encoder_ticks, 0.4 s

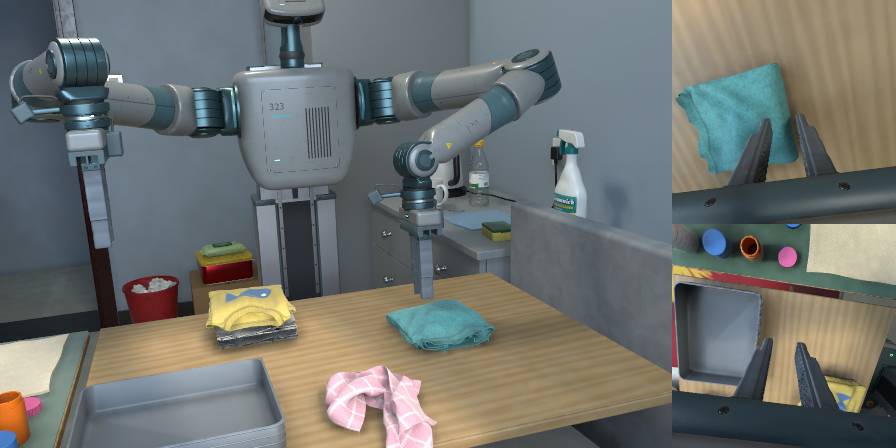R joints 103 47 -96 74 98 -96 -66, 694 -407 261, 0 0 -100, -100 -5 0, 30. L joints 99 33 -118 113 83 -65 169, 560 155 59, 8 1 -100, -100 4 -8, 32. Torso joints 678. Base. Camera 1679 -246 478, -95 20 -23, 21 98 -5
3221,2584,961,2896,3159,954,1301,30,3179,2422,701,3337,2990,1307,3969,32,678,0,0,2048

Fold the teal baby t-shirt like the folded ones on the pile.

3220,2590,960,2893,3156,954,1293,30,3127,2429,744,3328,2957,1277,4016,32,680,0,0,2048
